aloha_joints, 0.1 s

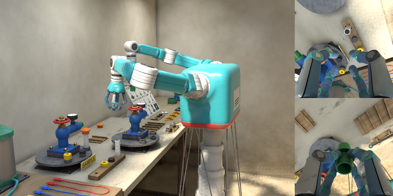R joints 104 28 -67 65 -79 103 48, 508 -51 336, 0 0 -100, -97 -22 0, 21, tips 0 -16 123, 17 0 123, 0 19 123, -17 0 123. L joints 71 94 -53 121 -78 90 -116, 386 378 276, 14 0 -99, -94 -31 -13, 31, tips 0 22 123, 22 0 123, 0 -23 123, -23 0 123. Torso joints 450. Base. Camera -378 1693 605, 40 -90 -19, -91 -41 -2
[1.242, 1.636, -0.921, 2.115, -1.363, 1.567, -2.016, 0.25, 0.000, 0.022, 0.123, 0.022, 0.000, 0.123, 0.000, -0.023, 0.123, -0.023, 0.000, 0.123, 1.811, 0.490, -1.162, 1.133, -1.387, 1.806, 0.834, 0.17, 0.000, -0.016, 0.123, 0.017, 0.000, 0.123, 0.000, 0.019, 0.123, -0.017, 0.000, 0.123, 0.450, 0.000, 0.000, 0.000]

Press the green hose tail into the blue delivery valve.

[1.240, 1.641, -0.920, 2.117, -1.361, 1.563, -2.020, 0.25, 0.000, 0.022, 0.123, 0.022, 0.000, 0.123, 0.000, -0.023, 0.123, -0.023, 0.000, 0.123, 1.813, 0.490, -1.161, 1.135, -1.386, 1.807, 0.838, 0.05, 0.000, 0.013, 0.101, -0.023, 0.001, 0.088, 0.000, -0.022, 0.087, 0.022, 0.001, 0.088, 0.450, 0.000, 0.001, -0.026]
